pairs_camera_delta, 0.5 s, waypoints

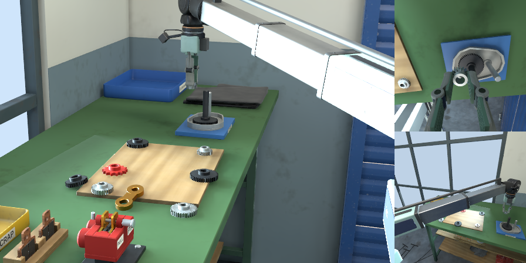R -17 -156 1763, -3 96 29, 29 -27 92, 23. Base. Camera 1350, 2 -96 -29

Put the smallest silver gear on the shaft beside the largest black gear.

position x=+55 y=-17 z=+66 rotation rx=+0.2 ry=+0.8 rz=+0.1 grip=-9 | base forward=+0 left=+0 turn_left=+0.0
